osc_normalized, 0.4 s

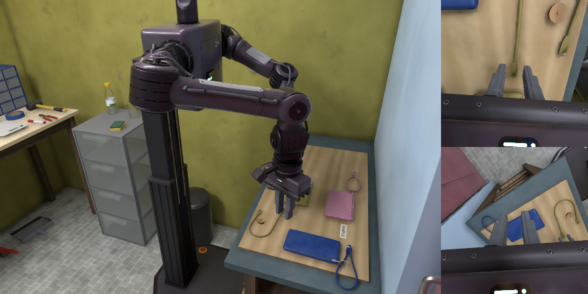R 472 -360 1127, 0 0 -100, -87 49 0, 20. L 415 -61 906, 0 0 -100, -99 13 0, 25. Base. Camera 576 -992 1650, -35 81 -47, 93 37 -4

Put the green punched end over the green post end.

[0.000, 0.000, 0.000, 0.000, 0.000, 0.000, 0.64, 0.001, -0.001, -0.134, 0.000, 0.000, 0.000, 0.54, 0.000, 0.000, 0.000]
